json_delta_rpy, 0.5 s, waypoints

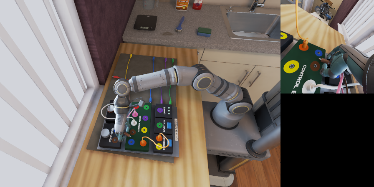R 553 224 949, -22 6 -97, 28 96 0, 10, tips 14 23 90, 14 56 92, 5 36 63. Base. Camera 448 507 1623, 9 -61 -79, -99 -14 -1

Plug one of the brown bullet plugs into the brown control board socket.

{"arm": {"position": {"x": 0.1, "y": 0.0, "z": 0.1}, "grip": 0.03, "thumb": {"thumb_x": 1.0, "thumb_y": 5.0, "thumb_z": 0.0}, "index": {"index_x": 1.0, "index_y": -6.0, "index_z": 0.0}, "middle": {"middle_x": 0.0, "middle_y": -0.1, "middle_z": 0.6}}}
